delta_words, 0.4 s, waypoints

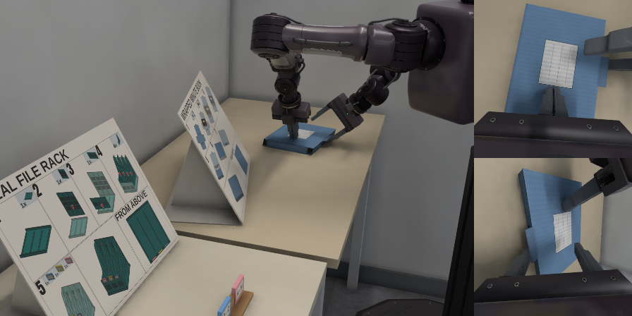R 293 600 1838, -65 68 33, -61 -73 30, 76. L 197 611 1803, 18 91 38, 93 -3 -38, 1. Base. Camera 650, 1 36 93, 100 -3 0

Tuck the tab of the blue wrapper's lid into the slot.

R right 5 up 10 near 1 tipaway 5 tipleft 10 close 1 L right 1 down 11 near 2 tipnear 1 open 4 B500500499
